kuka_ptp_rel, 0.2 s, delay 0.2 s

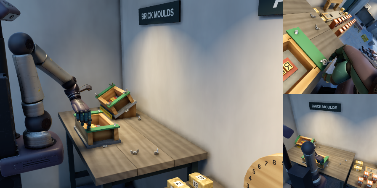R joints -30 -7 10 134 -33 74 130, 286 47 121, 0 0 -100, 24 -97 0, 25, tips 15 20 124, 16 76 125, 7 44 74, -10 40 66, -21 39 59. Torso joints 614. Base. Camera -68 -1269 575, 45 87 -22, 89 -46 -2

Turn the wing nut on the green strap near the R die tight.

PTP_REL {A1 -0.20, A2 2.74, A3 0.62, A4 -2.34, A5 -0.51, A6 0.09, A7 0.81}
GRIP(24.2)
SET_index({index_x 0.3, index_y -1.7, index_z 0.1})
